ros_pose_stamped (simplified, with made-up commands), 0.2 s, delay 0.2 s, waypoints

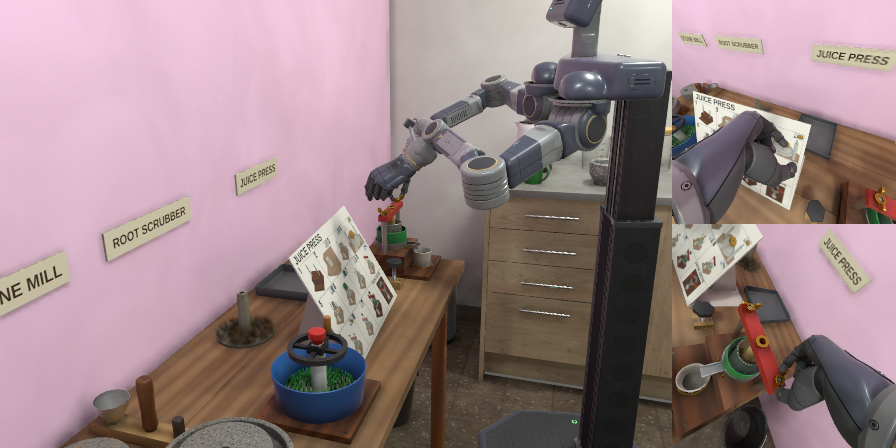R 518 -255 214, 0 0 -100, 88 47 0, 10, tips 8 29 124, 16 64 125, 7 44 69, -10 41 62, -22 40 56. L 550 74 304, 29 -46 -84, -85 -53 0, 15, tips 15 -26 125, 15 -68 126, 6 -44 74, -10 -40 66, -21 -39 60. Base. Camera 401 1637 725, 16 -94 -30, -99 -16 -4
right_pose: {position: {x: 0.5182, y: -0.2546, z: 0.2140}, orientation: {x: -0.514, y: -0.858, z: 0.001, w: 0.002}}
right_gripper: {position: 0.0103}
right_thumb: {thumb_x: 0.0080, thumb_y: 0.0287, thumb_z: 0.1238}
right_index: {index_x: 0.0164, index_y: 0.0643, index_z: 0.1252}
right_middle: {middle_x: 0.0067, middle_y: 0.0436, middle_z: 0.0694}
right_ring: {ring_x: -0.0096, ring_y: 0.0406, ring_z: 0.0618}
right_little: {little_x: -0.0215, little_y: 0.0397, little_z: 0.0562}
left_pose: {position: {x: 0.5501, y: 0.0740, z: 0.3045}, orientation: {x: 0.838, y: -0.465, z: 0.248, w: 0.139}}
left_gripper: {position: 0.0150}
left_thumb: {thumb_x: 0.0149, thumb_y: -0.0258, thumb_z: 0.1246}
left_index: {index_x: 0.0150, index_y: -0.0681, index_z: 0.1258}
left_middle: {middle_x: 0.0063, middle_y: -0.0435, middle_z: 0.0740}
left_ring: {ring_x: -0.0096, ring_y: -0.0402, ring_z: 0.0660}
left_little: {little_x: -0.0210, little_y: -0.0389, little_z: 0.0596}
base: {forward: 0.0000, left: 0.0000, turn_left: 0.000}

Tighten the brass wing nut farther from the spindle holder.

right_pose: {position: {x: 0.5185, y: -0.2566, z: 0.2480}, orientation: {x: -0.471, y: -0.882, z: -0.001, w: 0.002}}
right_gripper: {position: 0.0153}
right_thumb: {thumb_x: 0.0162, thumb_y: 0.0260, thumb_z: 0.1242}
right_index: {index_x: 0.0143, index_y: 0.0680, index_z: 0.1252}
right_middle: {middle_x: 0.0063, middle_y: 0.0436, middle_z: 0.0742}
right_ring: {ring_x: -0.0096, ring_y: 0.0404, ring_z: 0.0656}
right_little: {little_x: -0.0212, little_y: 0.0391, little_z: 0.0599}
left_pose: {position: {x: 0.5498, y: 0.0741, z: 0.3046}, orientation: {x: 0.838, y: -0.465, z: 0.248, w: 0.139}}
left_gripper: {position: 0.0162}
left_thumb: {thumb_x: 0.0150, thumb_y: -0.0250, thumb_z: 0.1245}
left_index: {index_x: 0.0148, index_y: -0.0683, index_z: 0.1257}
left_middle: {middle_x: 0.0062, middle_y: -0.0437, middle_z: 0.0734}
left_ring: {ring_x: -0.0097, ring_y: -0.0409, ring_z: 0.0651}
left_little: {little_x: -0.0216, little_y: -0.0398, little_z: 0.0588}
base: {forward: 0.0001, left: 0.0001, turn_left: 0.000}
